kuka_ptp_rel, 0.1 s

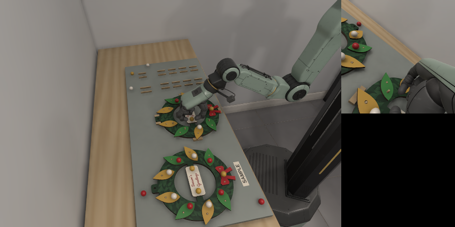R joints -28 6 114 0 -80 0, 542 264 920, 6 3 -100, 88 47 7, 14, tips 22 32 131, 23 79 131, 8 52 90, -13 49 79. Torso joints 688. Base. Camera 410 901 1636, 23 -65 -72, -95 -30 -3

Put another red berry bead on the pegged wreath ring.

PTP_REL {A1 -3.16, A2 -0.80, A3 1.05, A4 -2.07, A5 -0.61, A6 2.75}
GRIP(13.3)
